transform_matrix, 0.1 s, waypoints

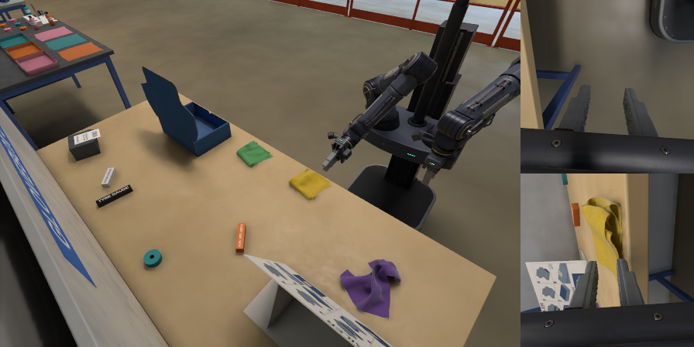R 574 -168 835, 95 -12 -30, -30 4 -95, 20. L 492 184 912, 0 0 -100, -99 11 0, 36. Base. Camera 1386 231 1675, -52 -49 -70, -64 76 -6
right matrix: -0.123 -0.301 0.946 0.574 -0.992 0.042 -0.116 -0.168 -0.005 -0.953 -0.304 0.835; gripper: 0.020
left matrix: -0.109 -0.994 0.001 0.492 -0.994 0.109 -0.002 0.184 0.001 -0.001 -1.000 0.912; gripper: 0.036
base: 0.000 0.000 0.000

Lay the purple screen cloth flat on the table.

right matrix: -0.123 -0.377 0.918 0.559 -0.992 0.047 -0.114 -0.159 0.000 -0.925 -0.380 0.856; gripper: 0.028
left matrix: -0.109 -0.994 0.001 0.492 -0.994 0.109 0.000 0.184 -0.001 -0.001 -1.000 0.912
